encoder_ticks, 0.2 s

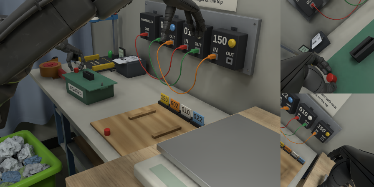R joints 138 42 -118 102 94 -68 58, 543 -167 345, 0 0 -100, 100 0 0, 81, tips 13 -10 103, 18 89 104, 3 90 105, -11 90 102, -24 88 86. L joints 106 92 -116 113 62 -50 40, 464 443 96, 0 0 -100, -99 -15 0, 27, tips 13 -19 104, 20 -59 105, 5 -59 104, -8 -35 50, -19 -35 44. Torso joints 691. Base. Camera 75 -754 512, 47 79 -40, 86 -52 -1
3619,2521,706,3210,3119,1270,2705,81,13,-10,103,18,89,104,3,90,105,-11,90,102,-24,88,86,3257,3099,724,3337,2754,1477,2506,27,13,-19,104,20,-59,105,5,-59,104,-8,-35,50,-19,-35,44,691,0,0,2048

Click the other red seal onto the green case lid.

3619,2521,706,3210,3119,1270,2705,81,13,-10,103,18,89,104,3,90,105,-11,90,102,-24,88,86,3268,3102,741,3349,2766,1449,2502,29,13,-18,104,20,-60,106,5,-61,105,-8,-34,55,-18,-33,48,691,0,0,2048
